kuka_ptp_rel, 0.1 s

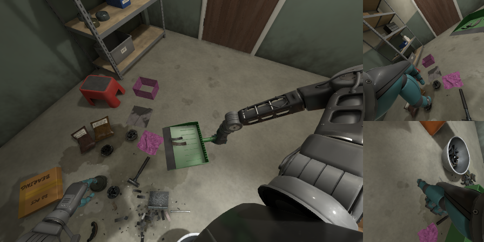R joints -38 99 -12 129 69 -36 -110, 295 -365 433, 58 -7 -81, -70 47 -54, 0, tips 68 94 79, 22 38 60, 5 38 62, -12 41 68. L joints 39 88 -67 130 49 -24 20, 430 277 553, 19 -4 -98, -76 63 -17, 22, tips 15 -21 124, 15 -73 125, 6 -44 74, -10 -41 66. Torso joints 10. Base. Head -38 63. Camera 210 -39 1154, 36 -28 -89, -62 -79 0

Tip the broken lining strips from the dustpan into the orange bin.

R: PTP_REL {A1 -2.27, A2 -0.66, A3 6.73, A4 0.35, A5 3.49, A6 -4.85, A7 -3.28}
L: PTP_REL {A1 -0.04, A2 -0.10, A3 -0.03, A4 -0.10, A5 -0.12, A6 0.03, A7 0.04}
